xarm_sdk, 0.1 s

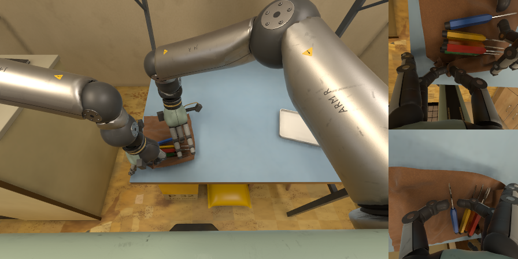R 486 53 7, -25 -9 -97, -91 -31 26, 12, tips 0 -16 128, 23 99 133, 0 14 131, -23 100 131. L 375 126 32, 12 -15 -98, 11 -98 16, 0, tips 0 0 143, 23 -84 143, 0 -16 145, -23 -86 142. Base. Camera 127 1 575, 57 -1 -82, -1 -100 0
right.set_servo_cartesian([485.9, 52.9, 7.2, 164.9, -0.1, -71.2])
right.set_gripper_position(82)
right.move_thumb(0.0, -15.8, 128.4)
right.move_index(23.0, 98.6, 132.7)
right.move_middle(0.0, 14.1, 130.5)
right.move_ring(-23.0, 100.5, 131.1)
left.set_servo_cartesian([375.4, 126.2, 31.7, 170.8, -6.0, 7.1])
left.set_gripper_position(0)
left.move_thumb(0.0, 0.4, 142.7)
left.move_index(23.0, -83.6, 143.3)
left.move_middle(0.0, -16.3, 144.6)
left.move_ring(-23.0, -86.4, 141.7)
base.move(0.0, 0.0, 0.0)

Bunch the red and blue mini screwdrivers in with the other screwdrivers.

right.set_servo_cartesian([485.5, 53.0, 5.9, 164.9, -0.1, -71.2])
right.set_gripper_position(85)
right.move_thumb(0.0, -15.7, 128.5)
right.move_index(23.0, 103.1, 128.4)
right.move_middle(0.0, 14.2, 130.5)
right.move_ring(-23.0, 103.5, 128.1)
left.set_servo_cartesian([375.4, 126.5, 31.7, 170.8, -6.0, 7.1])
left.move_thumb(0.0, -21.2, 128.1)
left.move_index(23.0, -88.2, 139.2)
left.move_middle(0.0, 18.1, 125.1)
left.move_ring(-23.0, -89.0, 139.4)
base.move(0.0, -0.1, 0.0)
